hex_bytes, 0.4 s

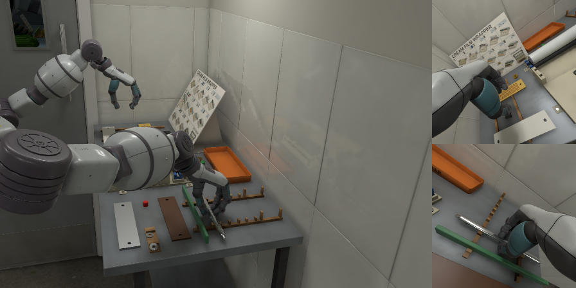R 14 650 1022, 1 100 0, 96 0 30, 13, tips 22 40 154, 34 74 155, 9 74 155. L -362 506 1575, 0 100 0, -95 0 -30, 41, tips 21 -28 153, 33 -89 154, 9 -89 154. Base. Camera 1476, 2 39 92, 100 -5 0

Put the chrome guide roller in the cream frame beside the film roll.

800800800800800800FFF80A8797D27F67A77E88027E47E0800800800800800800A8B800800800800800800800800800800800800
